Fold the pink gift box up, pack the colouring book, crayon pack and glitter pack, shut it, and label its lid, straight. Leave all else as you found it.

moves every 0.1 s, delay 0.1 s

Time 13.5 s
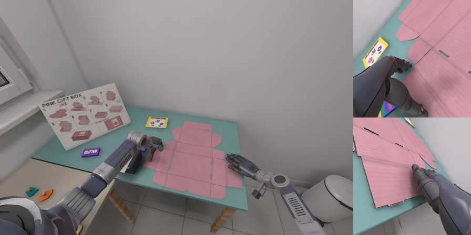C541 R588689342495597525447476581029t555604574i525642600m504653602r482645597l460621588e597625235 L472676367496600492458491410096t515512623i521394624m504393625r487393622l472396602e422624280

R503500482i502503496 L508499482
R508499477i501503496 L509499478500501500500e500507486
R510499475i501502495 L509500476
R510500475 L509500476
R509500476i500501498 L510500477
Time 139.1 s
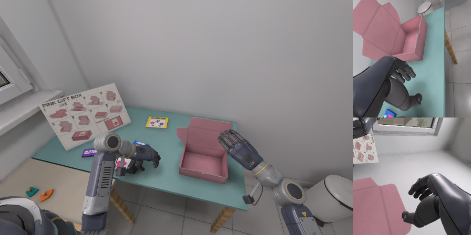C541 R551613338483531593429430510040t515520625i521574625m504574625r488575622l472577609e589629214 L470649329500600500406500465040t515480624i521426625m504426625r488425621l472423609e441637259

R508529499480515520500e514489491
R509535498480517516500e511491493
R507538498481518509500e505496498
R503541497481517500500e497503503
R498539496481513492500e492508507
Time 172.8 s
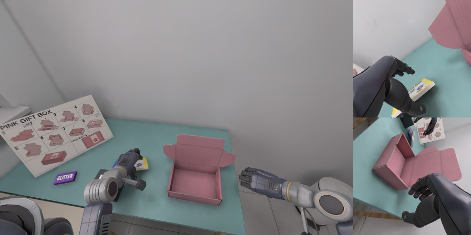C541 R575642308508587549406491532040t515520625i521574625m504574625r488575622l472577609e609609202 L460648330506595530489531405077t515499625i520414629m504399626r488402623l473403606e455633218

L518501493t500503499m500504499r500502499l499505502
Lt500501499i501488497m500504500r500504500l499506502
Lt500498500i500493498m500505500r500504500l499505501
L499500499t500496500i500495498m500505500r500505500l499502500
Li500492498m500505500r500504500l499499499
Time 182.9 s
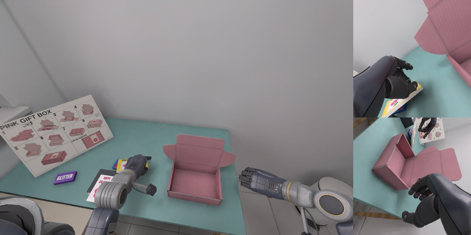C541 R575642308508587549406491532040t515520625i521574625m504574625r488575622l472577609e609609202 L467648327508595529488530405010t517451622i521400626m505452624r487428622l472426609e447631214

Le481499503
Le481499504
Le481499504
L499499500e481498505
Le480497505
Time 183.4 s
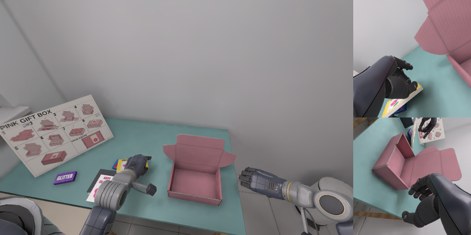C541 R575642308508587549406491532040t515520625i521574625m504574625r488575622l472577609e609609202 L467648327508595529488530405010t517451622i521400626m505452624r487428622l472426609e437630216

Le480496505
Le479496506
L499500499e478496507
L494501499506496503500t498507502i500503501m499494502e483493497
L488502498513491507500t498518503i500510501m499487502r500498500l500498500e495489481
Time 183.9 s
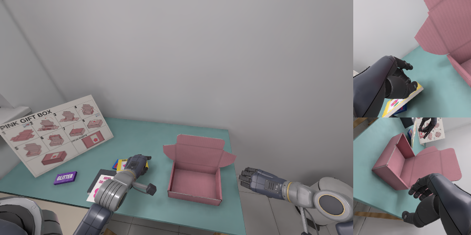C541 R575643308508587549406491532040t515520625i521574625m504574625r488575622l472577609e609609202 L467648327508595529488530405010t517451622i521400626m505452624r487428622l472426609e426628219

L486502497516489509500t498527502i500521500m500474503r500497500l500497500e507489473
L486502497517489509500t499524501i500520498m500483500r500497500l500497500
L486503498516489509500m500487499
L487504499515490509500e518496484
L487505500515491509500e505498495
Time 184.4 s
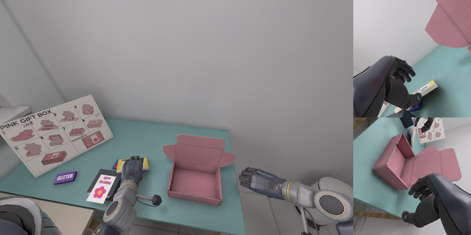C541 R575642308508587549406491532040t515520625i521574625m504574625r488575622l472577609e609609203 L459649327486584553499553416039t515480625i521423625m504428625r487425622l472423609e430623207

L488507501515492508500e495500502
L490509502514495506500
L492513503512498504500
L494516503510500502500
L496517504508501502500
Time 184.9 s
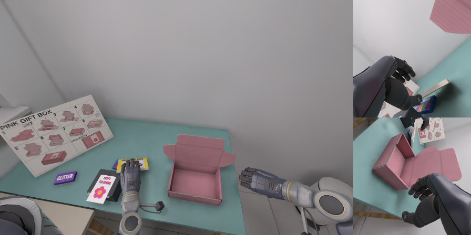C541 R575642308508587549406491532040t515520625i521574625m504574625r488575622l472577609e609609202 L453654328470565570500573432042t515482625i521424625m504425625r487424622l472422609e430624208

L497515504506501502500
hold
hold
hold
L499500499
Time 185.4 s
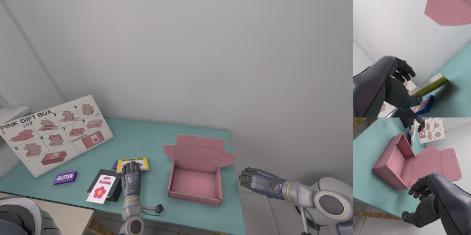C541 R575642308508587549406491532040t515520625i521574625m504574625r488575622l472577609e609609202 L452659330469558575497579438042t515482625i521424625m504425625r487424622l472422609e428625212

L498502501t500494499i500504500m500505500r500505500l500505500
L497505506
L496507510t500495500i500504500m500505500r500505500l500505500
L495508511501500499500t501498500i500501500m501500500
L494508510t501487497i500506499m500503499
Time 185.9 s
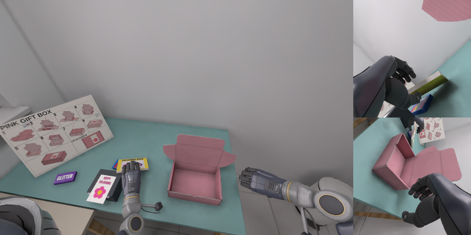C541 R575642308508587549406491532040t515520625i521574625m504574625r488575622l472577609e609609202 L451662333469558575497579438032t515476624i521429625m504430625r487430622l472428609e429627213

L495508510t500498500i500501500m500501500
L496506508t501490498i500506499m500504499
L498503504t500506502i500499501m500499501
hold
hold
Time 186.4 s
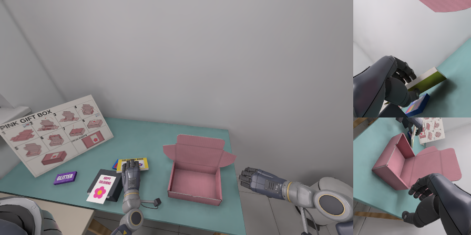C541 R575642308508587549406491532040t515520625i521574625m504574625r488575622l472577609e609609202 L449665338469558576498579439024t516471624i521432625m504432625r487430622l472428609e430629217

hold
Lt500494500i500506500m500505500r500505500l500505500
hold
Lt500494500i500506500m500506500r500505500l500505500
Lt500495500i500506500m500505500r500505500l500505500
Lt500495500i500506500m500505500r500505500l500506500
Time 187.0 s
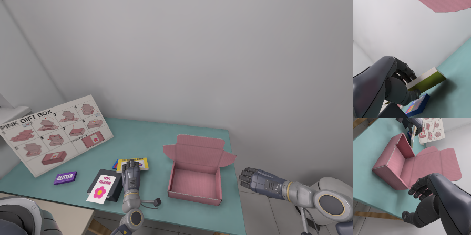C541 R575642308508587549406491532040t515520625i521574625m504574625r488575622l472577609e609609202 L449665338469558576498579439018t515469625i521437626m504436626r487435622l472433609e430629217

Lt500495500i500507500m500506500r500505500l501506500
Lt499494500i500507500m500506500r500505500l501506500
Lt500499499i500501499m500506499r500505500l500506500
Lt500494498i500505498m500501499r500508500l500507500
Lt501485495i499508497m500502498
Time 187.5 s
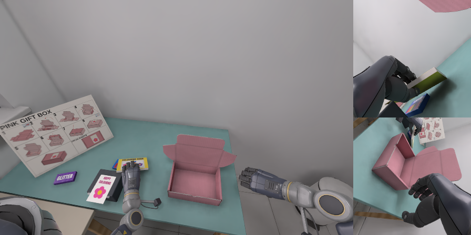C541 R575642308508587549406491532040t515520625i521574625m504574625r488575622l472577609e609609202 L449665338469558576498579439008t515466626i521443627m504443626r487443622l472443609e430629217

Lt502477492i499511496m500504498r501503499
Lt503476491i499511496r501505498
Ll501502499
Lm501504498
hold
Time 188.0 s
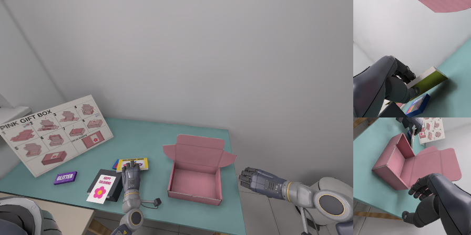C541 R575642308508587549406491532040t515520625i521574625m504574625r488575622l472577609e609609202 L449665338469558576497579439006t515465625i521444626m504443625r487445623l472446609e430629217

hold
L499493499
L499485499500500499500
L500475498499502498500
L501468497498505497500t500479492i499514494r501505498
L502464495498507495500
